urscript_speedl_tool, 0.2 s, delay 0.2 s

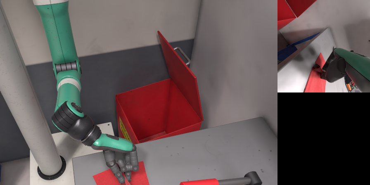R -45 844 430, 17 81 -56, 97 -3 25, 0, tips 21 49 154, 24 69 156, 9 54 89. Camera 1765, 0 73 68, 100 0 0

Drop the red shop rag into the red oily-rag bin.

speedl(in_tool([-0.013, -0.001, -0.019, 0.00, 0.00, 0.00]), a=5)
rq_move(254)
set_thumb([0.000, 0.000, 0.000])
set_index([0.000, 0.000, 0.000])
set_middle([0.000, 0.000, -0.012])
